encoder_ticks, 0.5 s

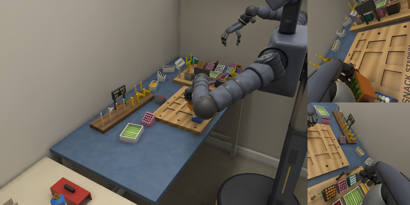R joints 87 99 -72 133 97 -63 6, 380 -329 323, 0 0 -100, 87 50 0, 61, tips 15 8 124, 21 84 125, 4 85 125, -13 85 121, -27 87 109. L joints 61 56 -85 126 48 -51 30, 429 120 121, 0 0 -100, -68 73 0, 48, tips 16 -15 124, 21 -79 125, 4 -78 125, -13 -78 121, -28 -75 109. Torso joints 800. Base. Camera -65 1410 976, 43 -73 -53, -87 -49 -3
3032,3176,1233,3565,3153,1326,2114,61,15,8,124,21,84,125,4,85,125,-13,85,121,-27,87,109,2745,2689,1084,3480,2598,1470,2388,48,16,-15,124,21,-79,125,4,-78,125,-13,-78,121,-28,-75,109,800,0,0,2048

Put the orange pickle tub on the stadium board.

3033,3177,1233,3564,3155,1325,2113,61,15,8,124,21,84,125,4,84,125,-13,85,121,-28,87,109,2823,2440,1014,3377,2771,1485,2126,34,16,-29,122,21,-70,124,4,-74,124,-13,-76,121,-28,-75,109,800,0,0,2048
